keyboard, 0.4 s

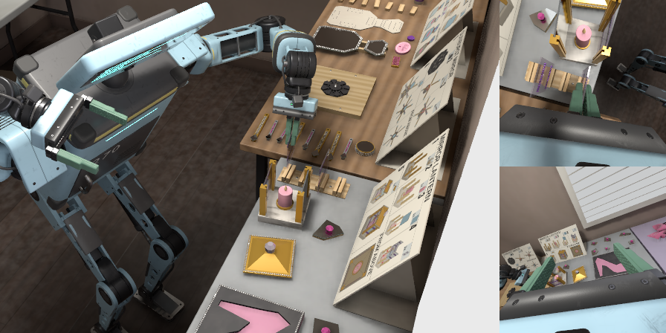R -265 716 839, 91 32 -25, -31 17 -93, 110. L 110 1055 1245, -10 93 -36, -96 1 29, 4. Base. Camera 1196, 0 68 73, 100 0 0

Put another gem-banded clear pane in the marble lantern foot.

L> a2 r71 s26 q25 x4
